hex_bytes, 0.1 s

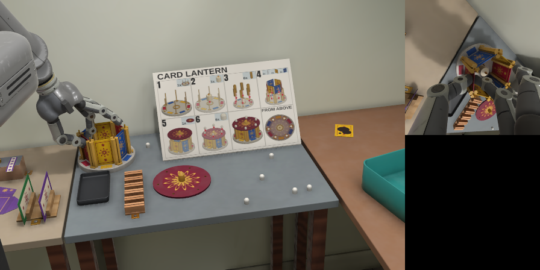R -352 600 1170, 27 93 24, 72 -36 59, 0, tips 0 -11 175, 30 96 176, 0 9 178, -30 95 176. Camera 688, -3 46 89, 100 6 0

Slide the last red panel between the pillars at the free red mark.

800800800800800800FFF8007D980D800800800800835814800800800
